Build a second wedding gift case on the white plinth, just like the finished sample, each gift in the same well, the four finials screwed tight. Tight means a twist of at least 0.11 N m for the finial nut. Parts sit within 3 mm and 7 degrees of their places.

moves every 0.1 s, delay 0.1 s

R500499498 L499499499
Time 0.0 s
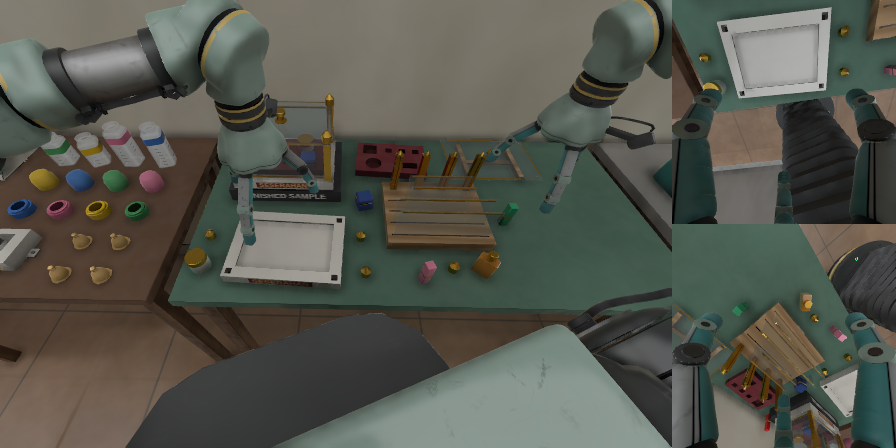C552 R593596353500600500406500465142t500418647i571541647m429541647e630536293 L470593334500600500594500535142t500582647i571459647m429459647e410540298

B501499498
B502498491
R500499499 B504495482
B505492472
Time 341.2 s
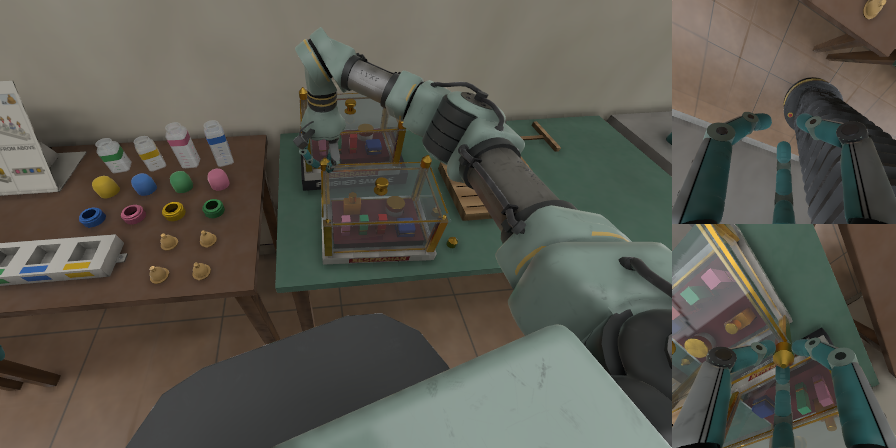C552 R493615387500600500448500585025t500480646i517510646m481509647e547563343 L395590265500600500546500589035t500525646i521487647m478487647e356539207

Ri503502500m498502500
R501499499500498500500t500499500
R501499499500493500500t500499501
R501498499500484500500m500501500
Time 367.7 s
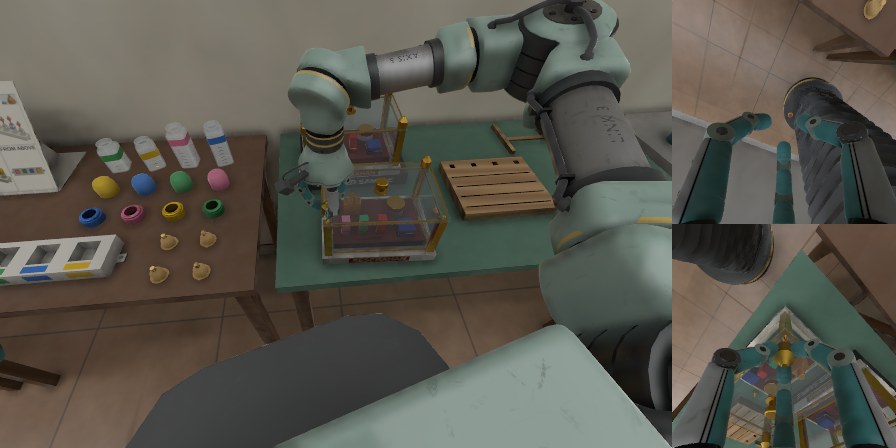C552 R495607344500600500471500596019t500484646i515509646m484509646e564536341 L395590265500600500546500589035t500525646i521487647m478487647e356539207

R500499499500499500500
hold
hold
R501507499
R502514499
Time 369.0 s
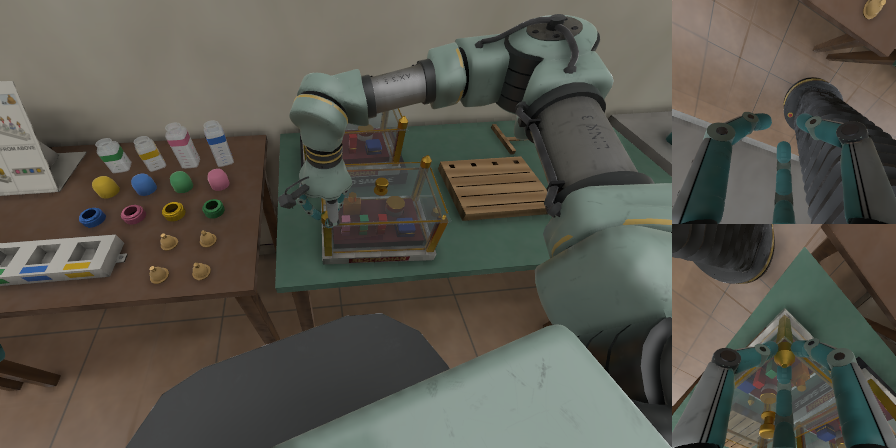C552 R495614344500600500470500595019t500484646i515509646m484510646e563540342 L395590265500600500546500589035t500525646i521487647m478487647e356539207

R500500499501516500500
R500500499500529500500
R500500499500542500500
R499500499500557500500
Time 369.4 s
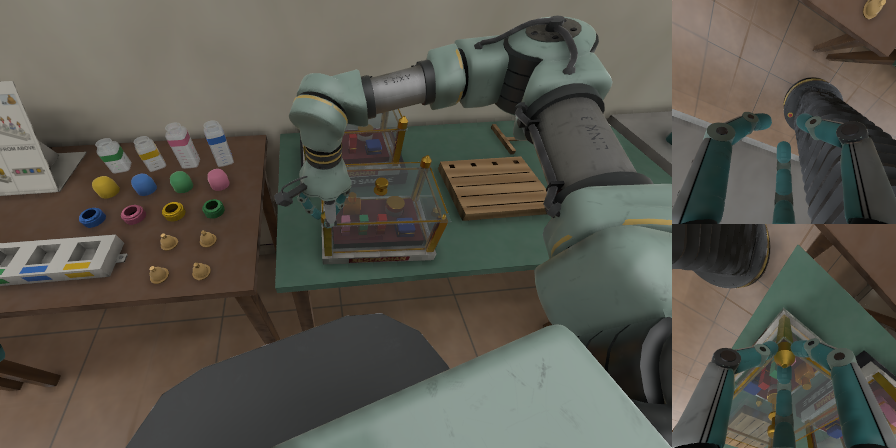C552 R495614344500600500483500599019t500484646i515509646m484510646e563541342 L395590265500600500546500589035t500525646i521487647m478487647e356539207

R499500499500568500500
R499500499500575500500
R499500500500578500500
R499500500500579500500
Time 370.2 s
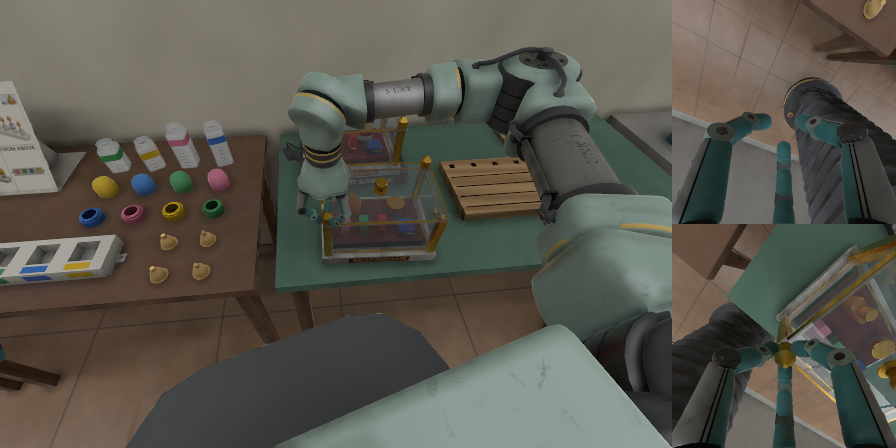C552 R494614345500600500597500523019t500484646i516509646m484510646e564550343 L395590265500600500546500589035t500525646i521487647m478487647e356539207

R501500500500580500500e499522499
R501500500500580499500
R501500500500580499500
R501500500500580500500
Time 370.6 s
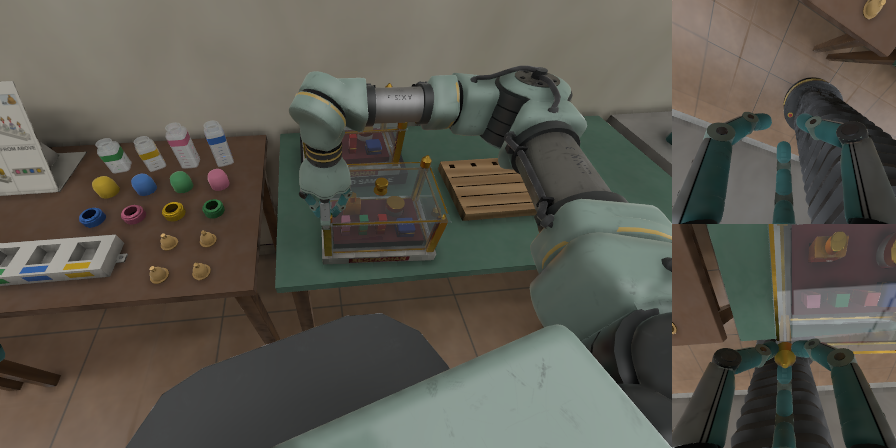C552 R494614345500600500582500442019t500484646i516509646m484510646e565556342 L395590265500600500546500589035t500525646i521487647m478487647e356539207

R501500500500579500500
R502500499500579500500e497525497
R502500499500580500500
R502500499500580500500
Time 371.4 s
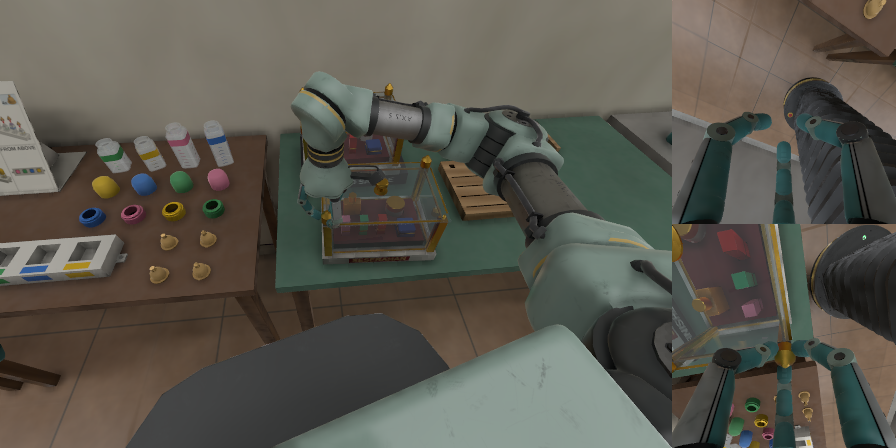C552 R495614345499600500432500427019t500484646i516509646m484510646e564570340 L395590265500600500546500589035t500525646i521487647m478487647e356539207

R501500498500564500500e499500500
R501500498500551500500e501494501
R501500499500538500500i486493493e501490502
R501500499500524500500t500509496i488494495m511492494
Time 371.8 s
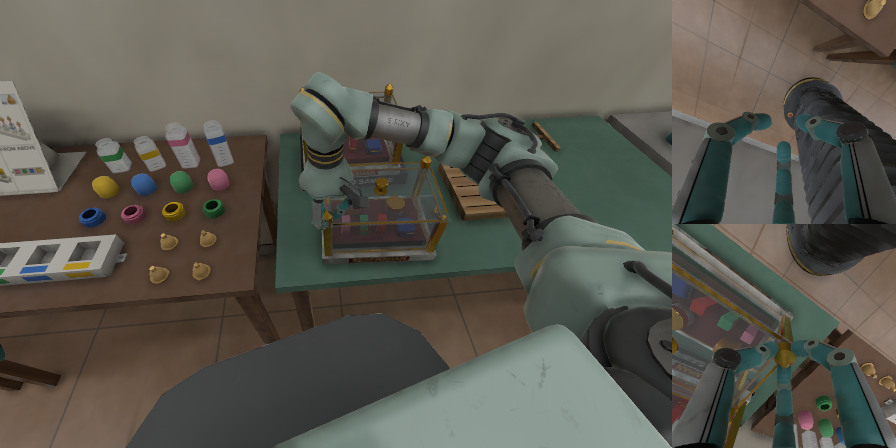C552 R495615345500600501401500490019t500484646i516509646m484510646e563572340 L395590265500600500546500589035t500525646i521487647m478487647e356539207

Rt500507497i490496496m509493495
Rt500508496i490495495
Rt500509496i488494494m511492494
Rt500510495i487493493m513491493
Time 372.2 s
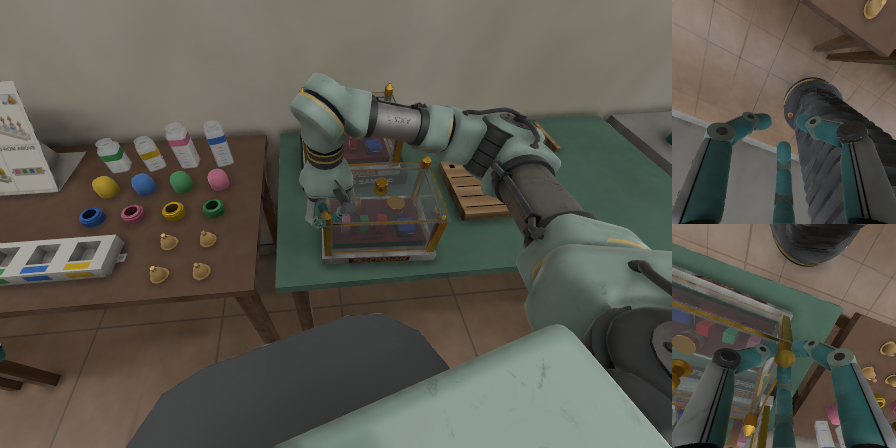C552 R495615345500600501401500510020t500484646i516510646m484510646e564570341 L395590265500600500546500589035t500525646i521487647m478487647e356539207

Rt500509496i488494495m512492494
Rt500508496i490495495m510493495
Rt500503499i496498499m504497499
Rt500499500i501500500m499500500
Rt500498500i502501500m498501500
Rt500497500i503502500m497502500
Rt500496500i503502500m497502500
Rt500494500i504502500m496502500
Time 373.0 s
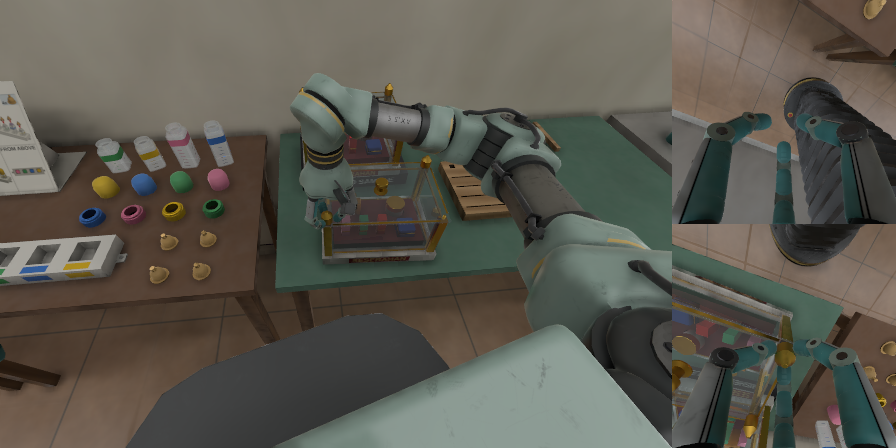C552 R495615345500600501401500510025t500481646i518511646m481511646e564570340 L395590265500600500546500589035t500525646i521487647m478487647e356539207

Ri502501500m498501500
hold
Ri501500500
hold
R500499499500494500500
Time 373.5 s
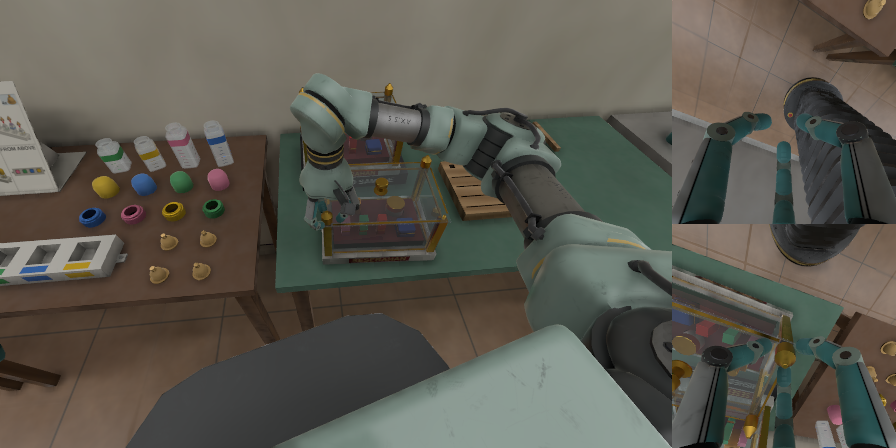C552 R495615345500600501401500510033t500476646i521512646m479512646e564570340 L395590265500600500546500589035t500525646i521487647m478487647e356539207

R500499499500486500500
R500499499500473500500
R501499499500460500500
R501499499500446500500
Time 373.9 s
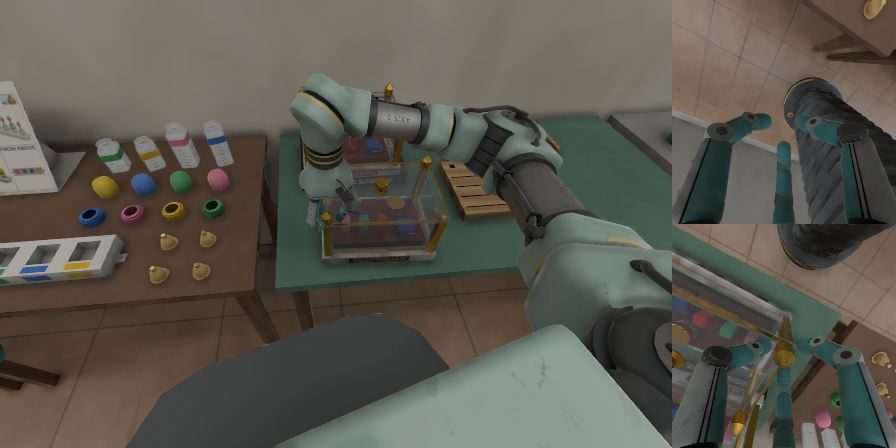C552 R495615345500600501400500493033t500476646i521512646m479512646e564569341 L395590265500600500546500589035t500525646i521487647m478487647e356539207

R501498499500435500500
R500499499500428500500
R500499499500425500500
R500499500500424500500
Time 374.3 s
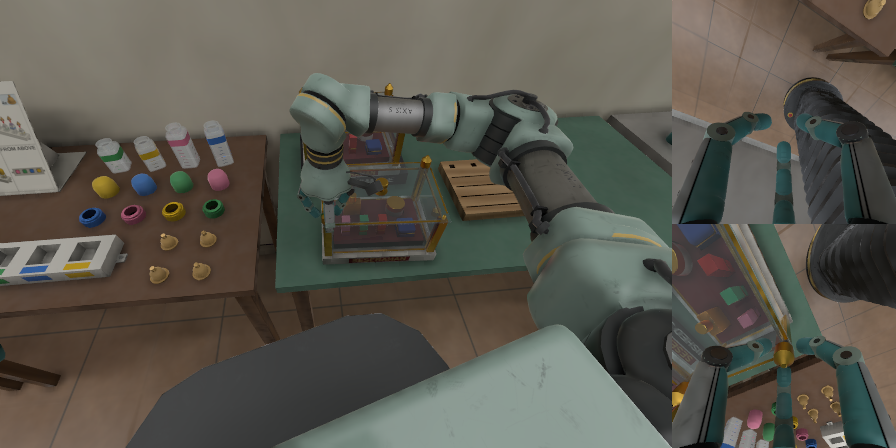C552 R495615345500600501427500432033t500476646i521512646m479512646e565564341 L395590265500600500546500589035t500525646i521487647m478487647e356539207

R501499500500423500500
R501499500500423500500
R501499499500423500500
R500499499500423500500
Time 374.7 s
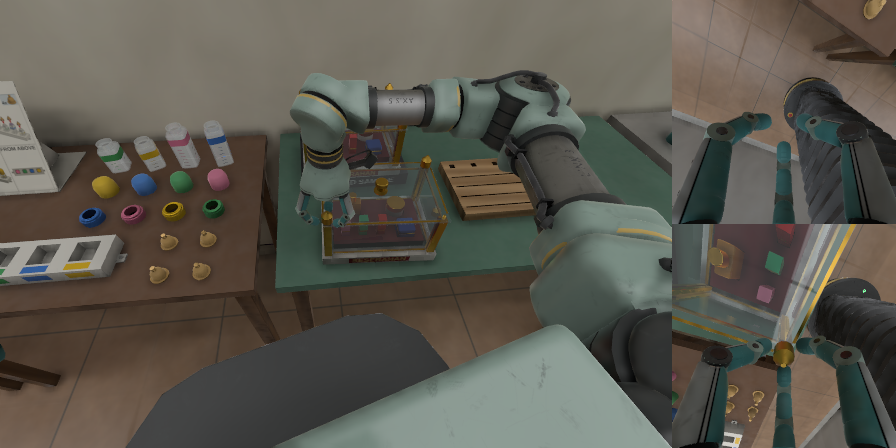C552 R495615345500600501500501400033t500476646i521512646m479512646e565557342 L395590265500600500546500589035t500525646i521487647m478487647e356539207

R500499499500423500500
R500499499500422500500
R501499499500422500500
R501499499500422500500
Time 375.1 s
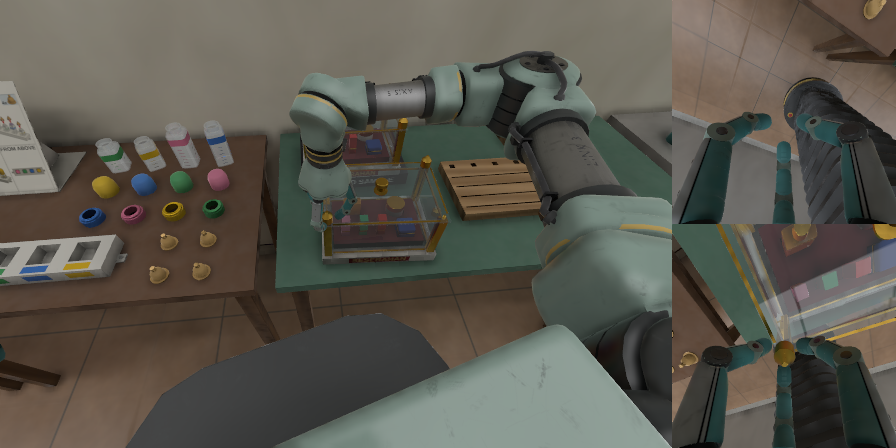C552 R495615345500600500574500433033t500476646i521512646m479512646e565551342 L395590265500600500546500589035t500525646i521487647m478487647e356539207

R501499499500423500500
R501499499500423500500
R500499499500423500500
R500499499500423500500
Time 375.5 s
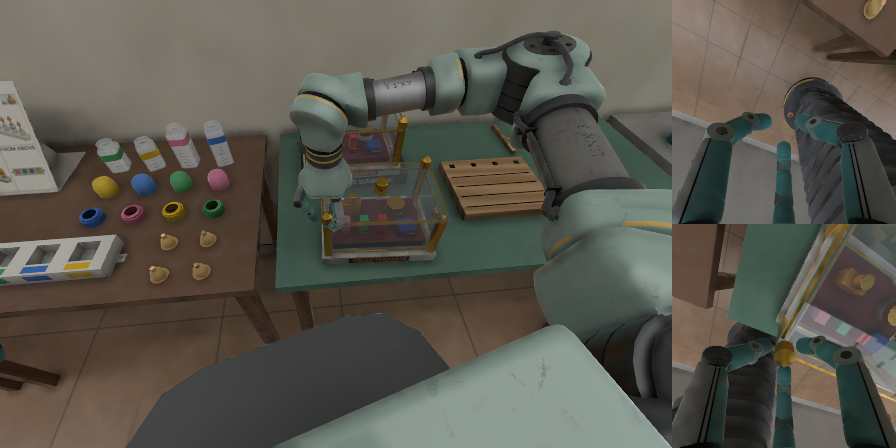C552 R495614345500600500600500509033t500476646i521512646m479512646e564545342 L395590265500600500546500589035t500525646i521487647m478487647e356539207

R500499499500423500500
R501499499500423500500
R501499499500423500500
R501500499500428500500
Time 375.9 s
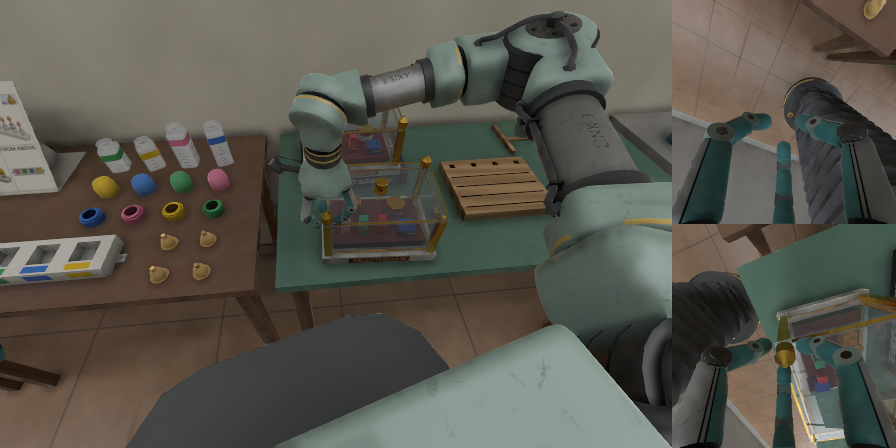C552 R495614345500600500561499579033t500476646i521512646m479512646e563540342 L395590265500600500546500589035t500525646i521487647m478487647e356539207

R501499499500436500500t500503500i497498500m502499500
R501500499499450500500t500504500i496498500m504498500
R501500499499463500500t500504500i496498500
R501500499500477500500t500504500i496498500m504498500
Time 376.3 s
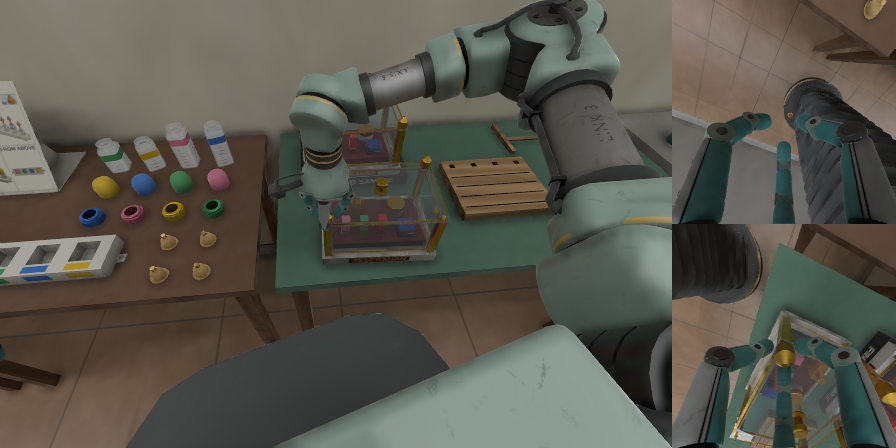C552 R495615344500600500499500600028t500479646i519511647m481511646e562536342 L395590265500600500546500589035t500525646i521487647m478487647e356539207

R501500499t500504500i496498500m504498500
R501500499500501500500t500504500i496498500m499500500
R501500499500512500500t500502499i497498498m503498498
R501500499500527500500t500504498i493495496m508495496
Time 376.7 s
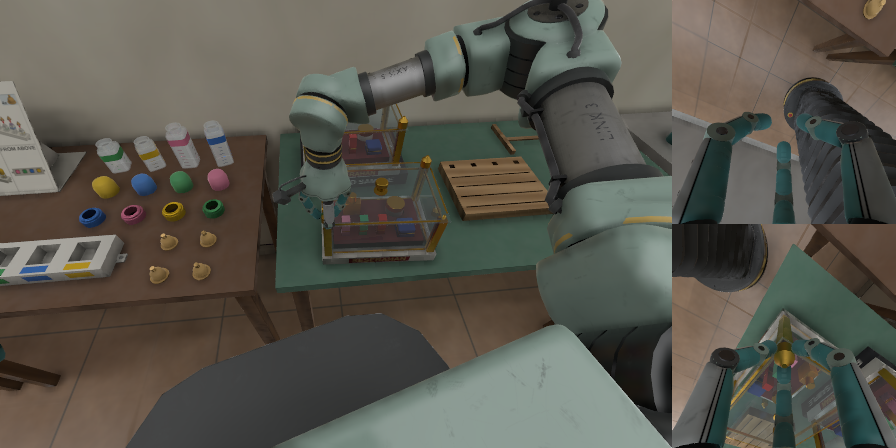C552 R495615344500600500486500599022t500482647i516510647m482510647e561535342 L395590265500600500546500589035t500525646i521487647m478487647e356539207

R501500499500539500500t500506496i490494494m512493494
R501499499500553500500i490495495m510494495
R500499499500564500500i490496495m509494496
R500499499500572500500
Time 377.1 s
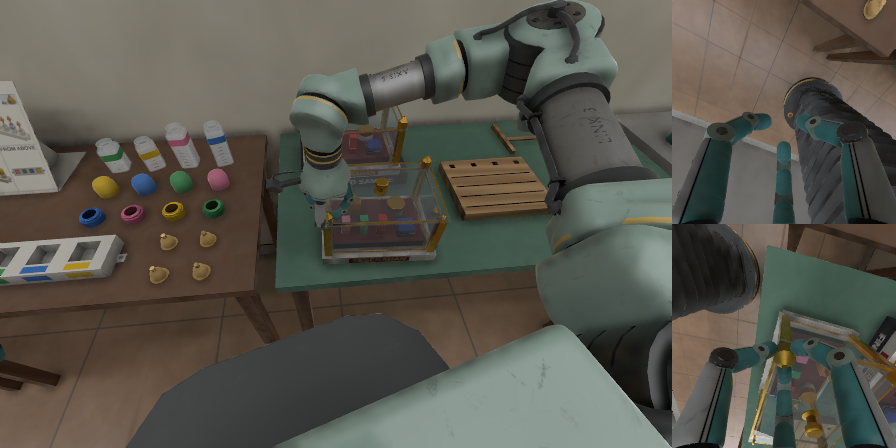C552 R495615344500600500528500596020t500483645i516508646m484510646e562537342 L395590265500600500546500589035t500525646i521487647m478487647e356539207

R500499499500575500500t500507497i488496494m510493495e505517501
R501499499501576500500t500508497i487495494m512492494
R501499499501577500500t500509496i485494493m513491493
R501499499501577500500
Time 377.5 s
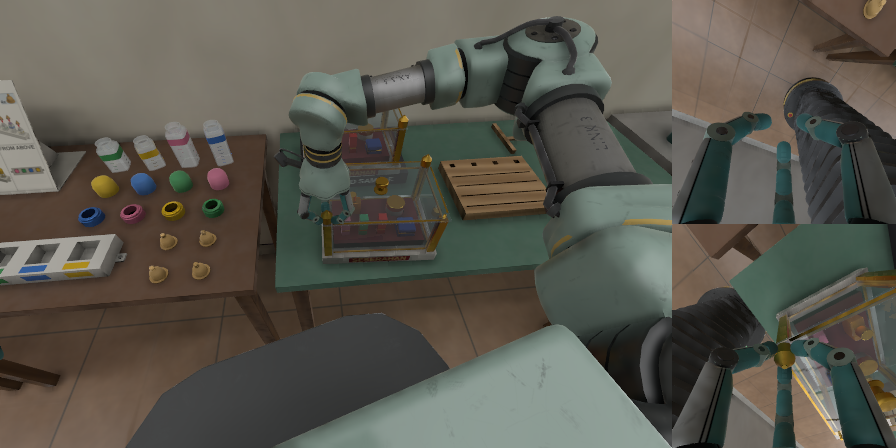C552 R494615348500600500588500547020t500483645i516508646m484510646e562542346 L394591268500600500546500589035t500525646i521487647m478487647e356540209

R501499499500577500500
R501499499500577500500
R501499499500577500500m512491493
R500499499500577500500
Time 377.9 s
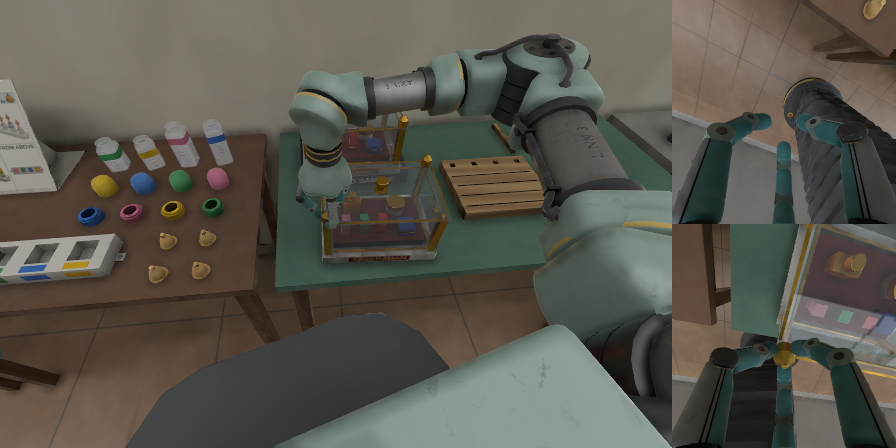C552 R494615348500600500595500467020t500483645i516508646m484510646e563547346 L394590268500600500546500589035t500525646i521487647m478487647e356540209

R500499498500577500500
R500499498500577500500
R500499498500576500500e501523499
R500499498500576500500i485495493
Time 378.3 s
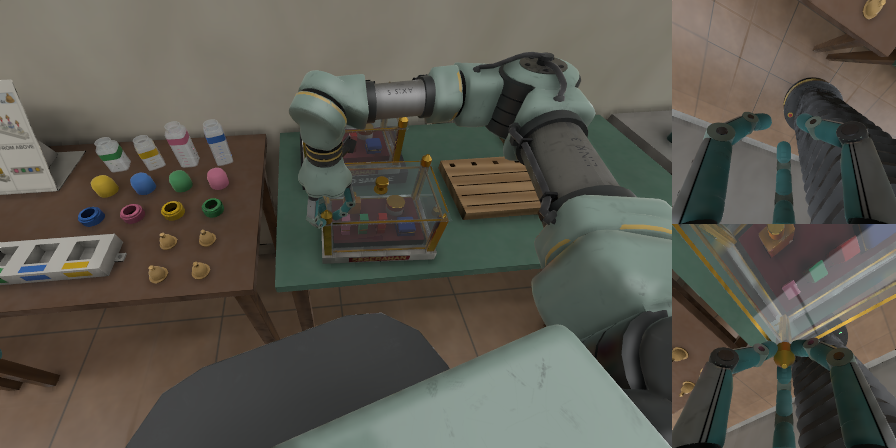C552 R494615348500600500540500408019t500483645i516508646m484509646e564552346 L394590268500600500546500589035t500525646i521487647m478487647e356540209

R500499499500576500500
R500499499501577500500
R500499499501577500500
R500499499500577500500
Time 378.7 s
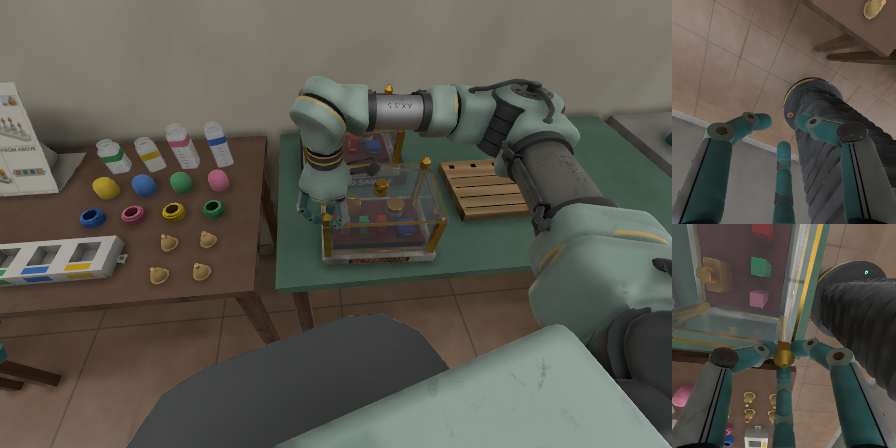C552 R495616345500600500460500408019t500483645i516508646m484509646e565560342 L395591265500600500546500589035t500525646i521487647m478487647e356539207

R500499499500577500500
R500499499500577500500
R500499499500576500500
R500499499500570500500i485496493
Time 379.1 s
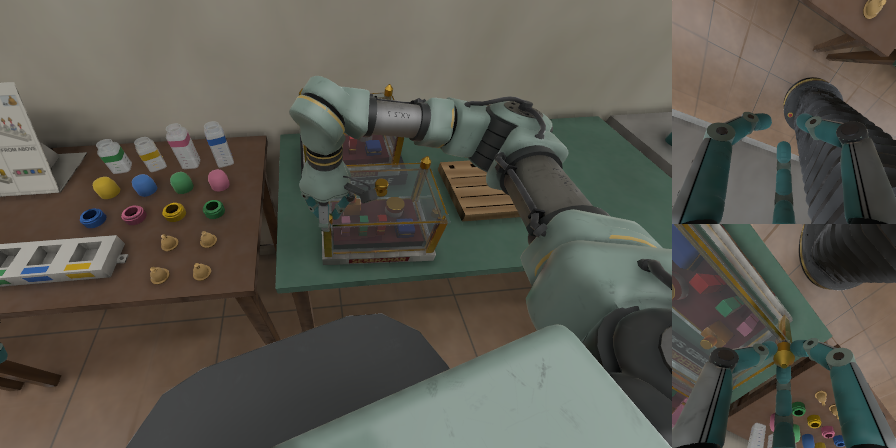C552 R495616345500600500406500467019t500483645i515508646m484509646e564566341 L395591265500600500546500589035t500525646i521487647m478487647e356539207

R500499499500563500500
R500499499500550500500
R500499499500537500500
R500499499500523500500
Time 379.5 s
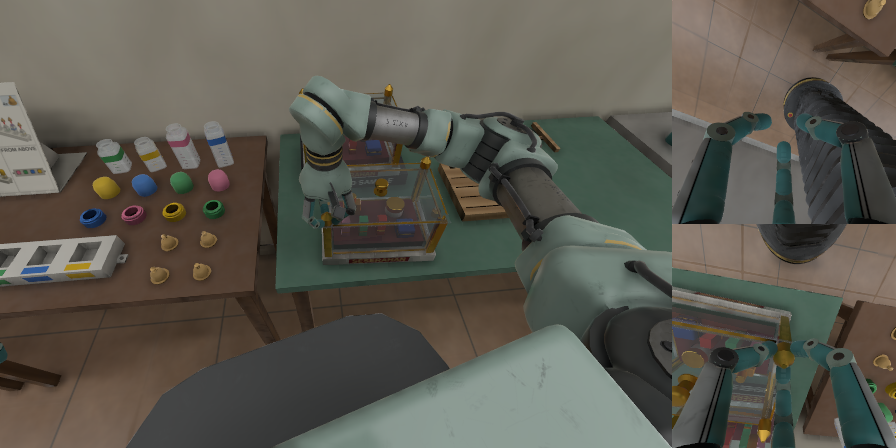C552 R495616345500600500405500532019t500483645i515508646m484508646e563572340 L395591265500600500546500589035t500525646i521487647m478487647e356539207

hold
hold
hold
hold
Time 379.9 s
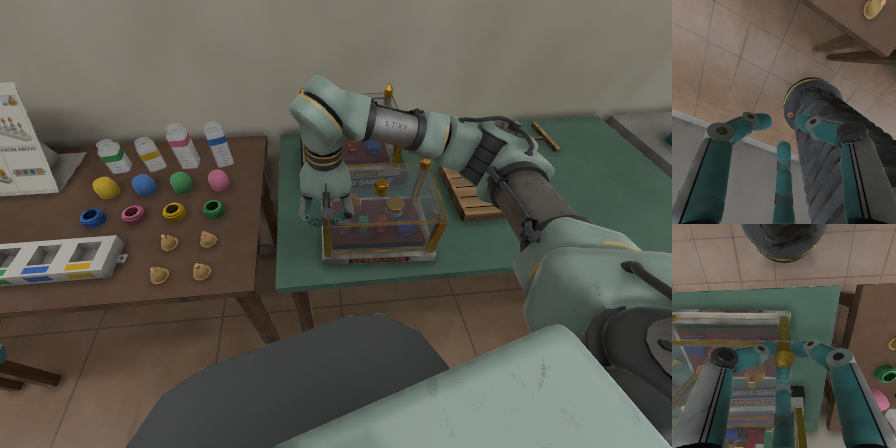C552 R495616345500600500411500545019t500483645i515509646m483508646e563573340 L395591265500600500546500589035t500525646i521487647m478487647e356539207

hold
Rt500505498i492497497m508496497
Rt500501500i499500500m501500500
Rt500499500i501501500m499501500
Rt500497500i502501500m498501500
Rt500496499i503502499m497502499
hold
Rt500498500i503502500m499501500
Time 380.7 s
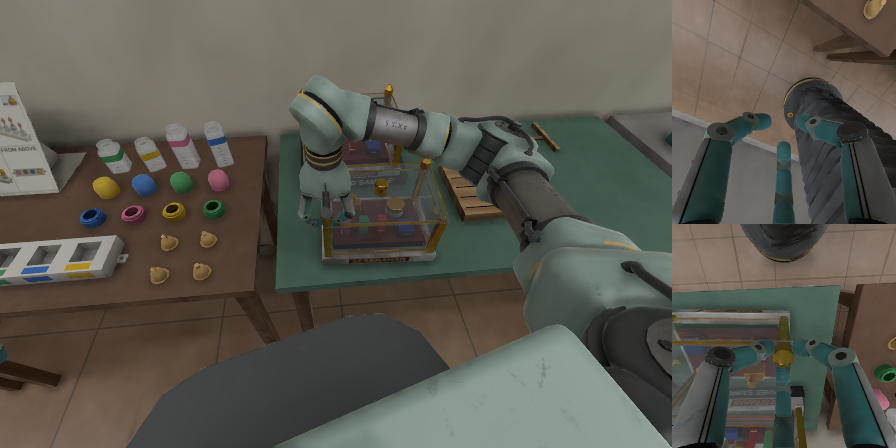C552 R495616345500600500411500545026t500479646i517510646m481510646e562573340 L395591265500600500546500589035t500525646i521487647m478487647e356539207

Rt500499501i503502501m499501501
R501499499500497500500t500498501m499501501
R501499499500491500500
R501498499501481500500m500501500
R501498499500468500500i501500500
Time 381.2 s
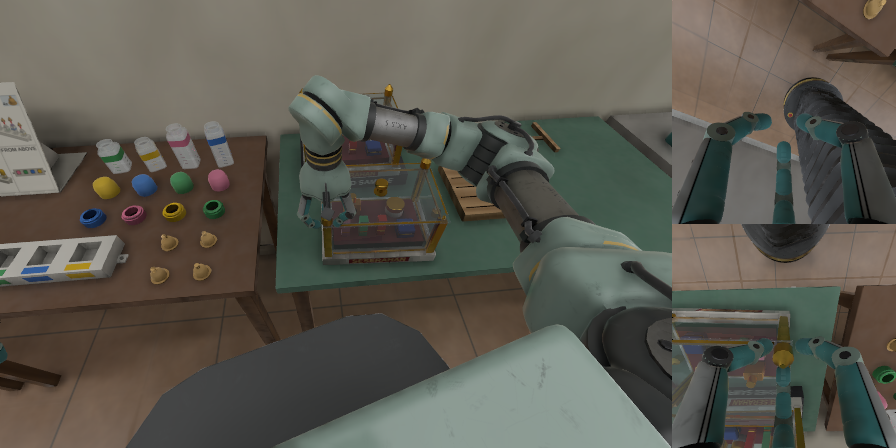C552 R495616344500600500409500543032t500476646i520512646m479511646e562573340 L395591265500600500546500589035t500525646i521487647m478487647e356539207

R501499499500454500500
R501499500500441500500
R501499500500432500500
R501499500500428500500
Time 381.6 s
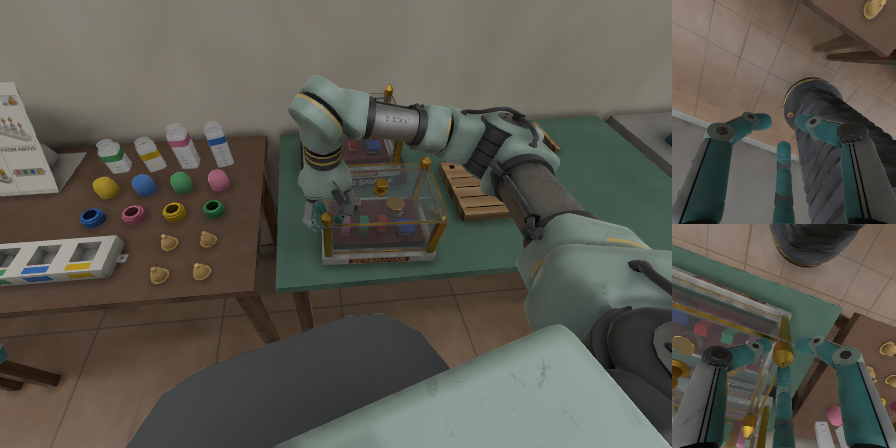C552 R495615344500600500400500502032t500476646i521512647m479512646e563569341 L395591265500600500546500589035t500525646i521487647m478487647e356539207

R501499500500426500500
R501499499500425501500
R501499499500424501500
R501499499500424500500e500482502
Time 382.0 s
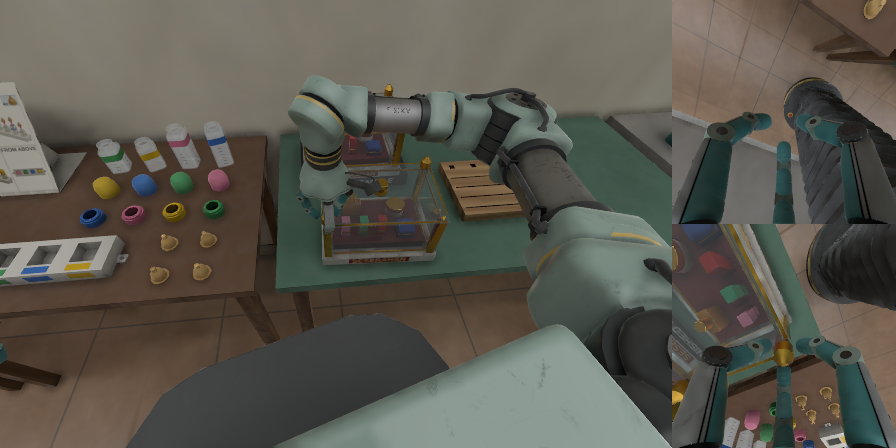C552 R495615345500600500428501431032t500476646i521512647m479512646e564562342 L395591265500600500546500589035t500525646i521487647m478487647e356539207

R500499499500424500500
R500500499500424500500
R500499499500424500500
R500499499500424500500
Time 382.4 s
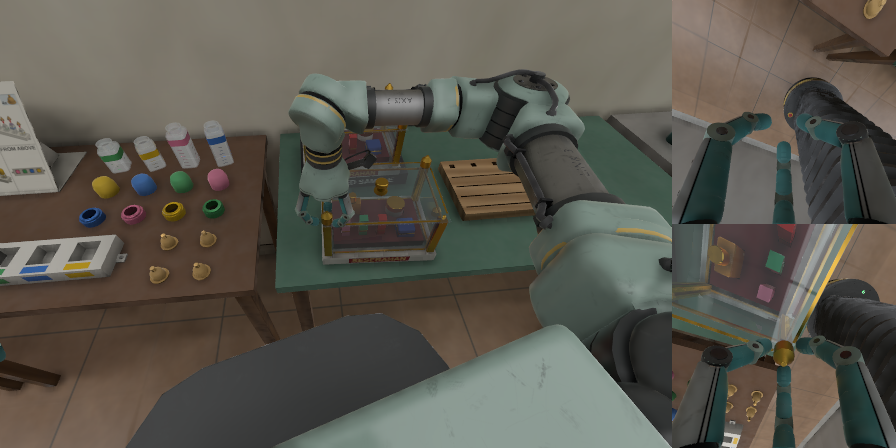C552 R494615345500600500501500400033t500476646i521512647m479512646e565556342 L395590265500600500546500589035t500525646i521487647m478487647e356539207

R501499499500424500500
R501499499500424500500
R501499500500424500500
R500499499500424500500
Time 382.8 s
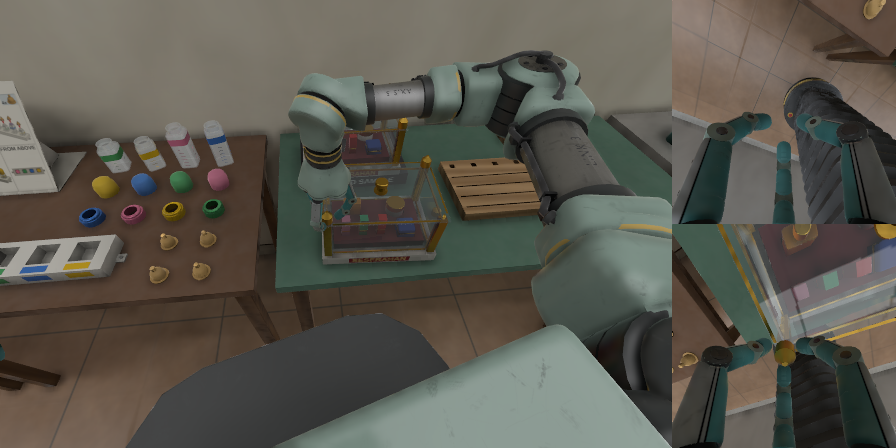C552 R494615345500600500574500432033t500476646i521512647m479512646e564550342 L395590265500600500546500589035t500525646i521487647m478487647e356539207

R500499499500424500500
R500499499499424500500
R501499499499424500500
R501499499500425500500
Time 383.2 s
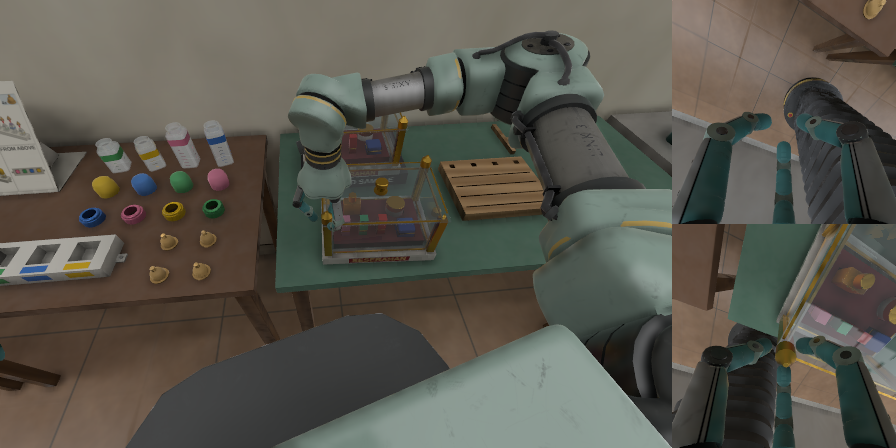C552 R494615345500600500600500508033t500476646i521512647m479512646e563544342 L395590265500600500546500589035t500525646i521487647m478487647e356539207

R501499499500425501500
R501499499500424501500
R501499499500427500500
R501500499500433500500
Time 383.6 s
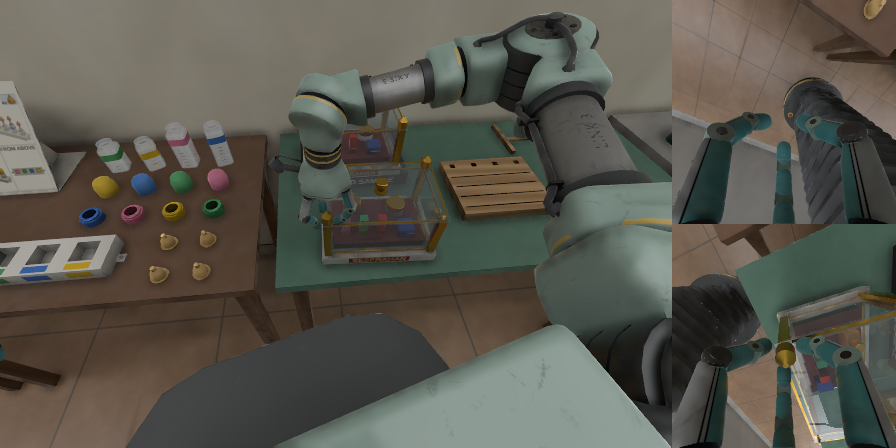C552 R494614345500600500563500577033t500476646i521512647m479512646e563539342 L395590265500600500546500589035t500525646i521487647m478487647e356539207

R501500499500444500500t500504500i496498500m504498500
R501500499500457500500
R501500499500470500500t500504500i496498500
Rt500504500i496498500m504498500
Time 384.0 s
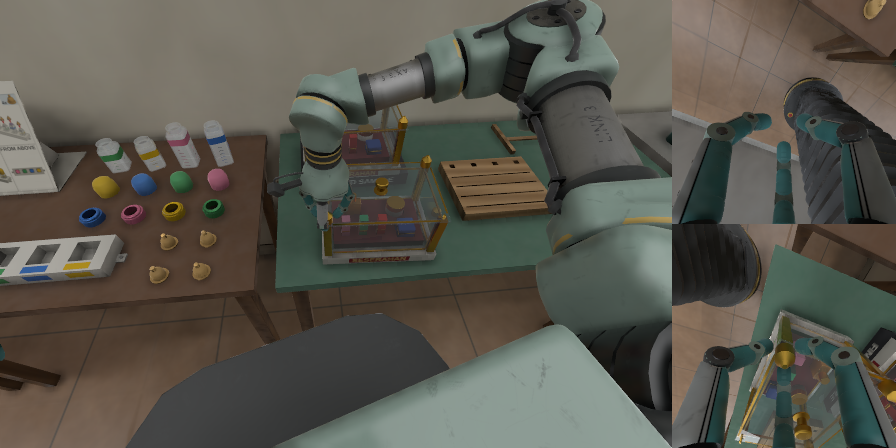C552 R494615344500600500504500600028t500478646i519511647m481511646e562536342 L395590265500600500546500589035t500525646i521487647m478487647e356539207

R501500499500495500500t500504500i496498500m499500500
R501500499500507500500t500502500i498499500m501500500
R501500499500519500500t500502499i496498498m505497498
R501500500500533500500t500505497i492495495m511494495
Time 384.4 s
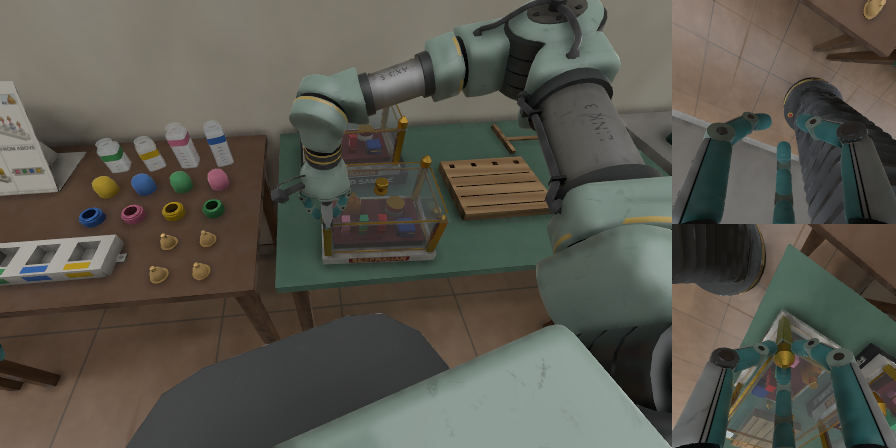C552 R494615344500600500492500600023t500482647i516509647m481510647e561535342 L395590265500600500546500589035t500525646i521487647m478487647e356539207

R501500500500546500500t500506496i490495494m512493494
R500499500500559500500t500506497i490496495
R500499499500568500500
R500499499500574500500m510493495
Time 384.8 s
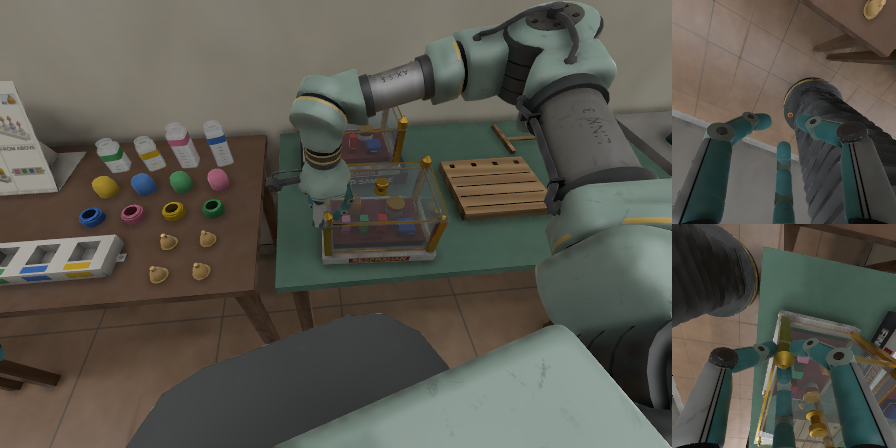C552 R494615345500600500533500594020t500483645i515508646m483510646e562538342 L395590265500600500546500589035t500525646i521487647m478487647e356539207

R501499499500576500500t500507497i488496495m512492494
R501499499500577500500t500508497i487495494m513491493
R501499499500577500500t500509496i486494493m514490492
R501499498500577500500
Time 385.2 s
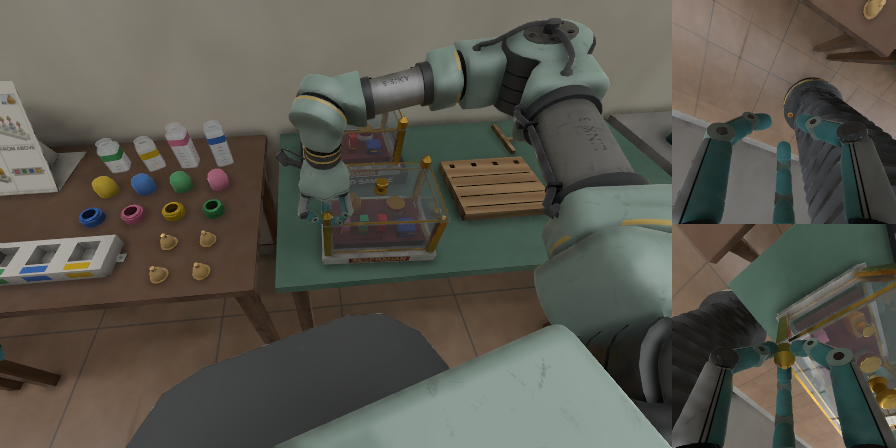C552 R494615345500600500591500542020t500483645i515508646m484510646e563542342 L395590265500600500546500589035t500525646i521487647m478487647e356539207

R500499498501577500500
R500499498501577500500i485495493e501521501
R500499498500576500500m513490493
R500499498500576500500
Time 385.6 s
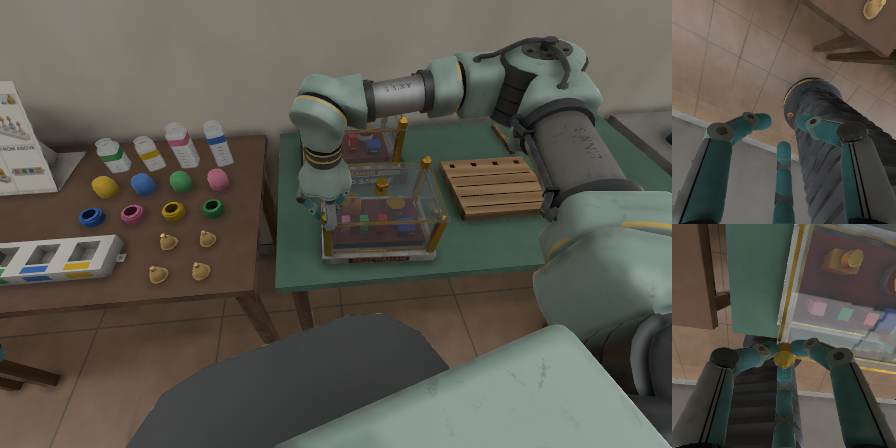C552 R494615345500600500592500462019t500483645i516508646m484510646e564547342 L395590265500600500546500589035t500525646i521487647m478487647e356539207

R500499498500576500500
R500499498500577500500
R500499498500577500500
R499499498500577500500
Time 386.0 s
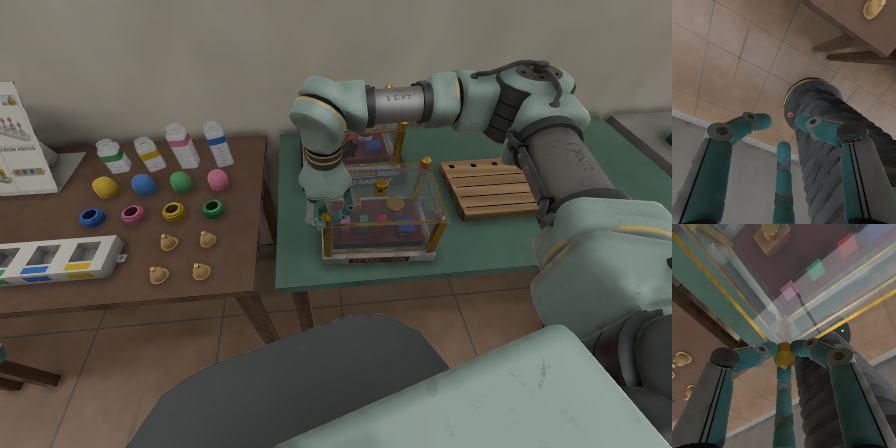C552 R495616345500600500535500406019t500483645i516508646m484509646e565554342 L395591265500600500546500589035t500525646i521487647m478487647e356539207

R499499498500577500500
R499499499500577500500
R499499499500577500500
R499499499501576500500i485497493
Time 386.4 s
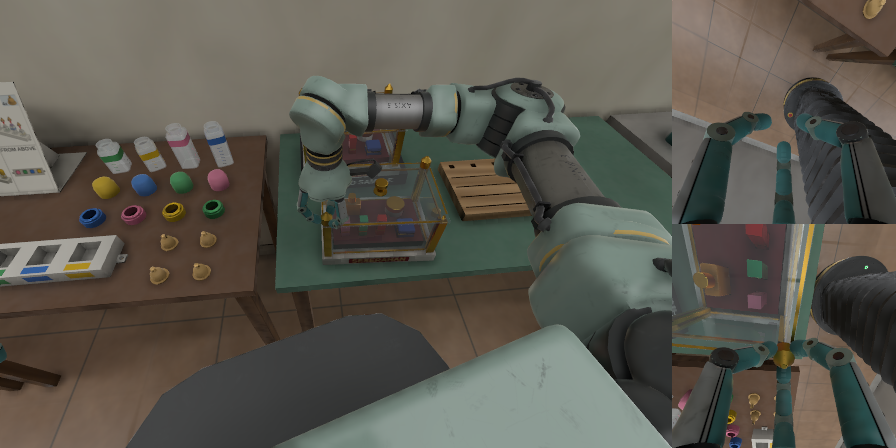C552 R495616345500600500455500411019t500483645i515507646m484509646e565560342 L395591265500600500546500589035t500525646i521487647m478487647e356539207

R499499499501576500500
R499499499501576500500
R499499499500574500500
R500499499500567500500
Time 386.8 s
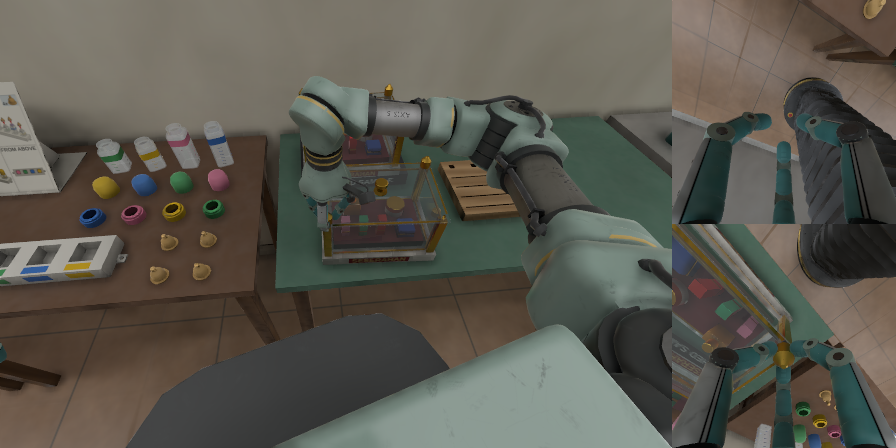C552 R495616345500600500404501472019t500483645i515508646m483509646e564567341 L395591265500600500546500589035t500525646i521487647m478487647e356539207

R500499499500557500500
R500499500500544500500
R500499500500530500500t500507497i488497495m511492494
R500499500501517500500t500506497i491498496m509494495
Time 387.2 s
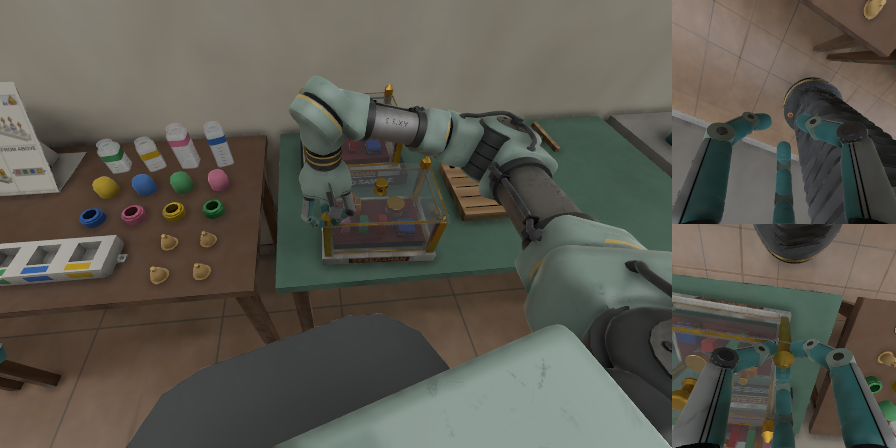C552 R495616344500600500407501536019t500483645i514508646m483508646e563572340 L395591265500600500546500589035t500525646i521487647m478487647e356539207

hold
hold
R501499499500501500500m510494495
hold
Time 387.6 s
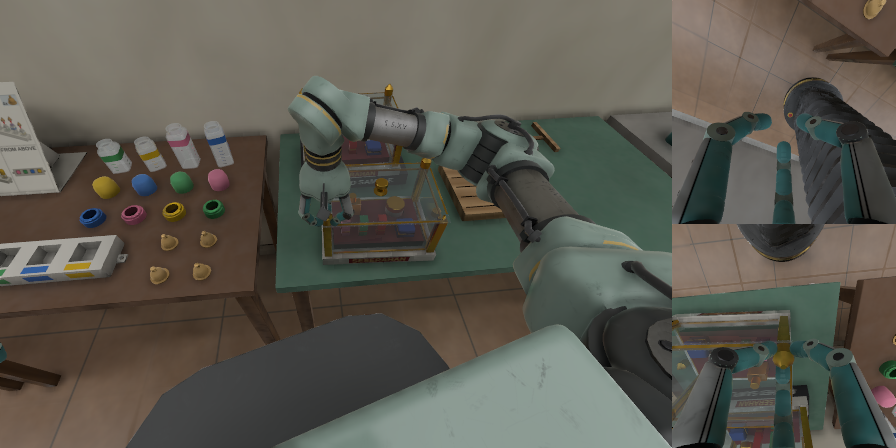C552 R495616345501600500413500550020t500482645i515508646m483508646e562573340 L395591265500600500546500589035t500525646i521487647m478487647e356539207

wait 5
Rt500503499i495499498m506497498
Rt500501500i499500500m501500500
Rt500499500i501501500m499501500
Rt500497500i502501500m498501500
Rt500496500i503502500m497501500
hold
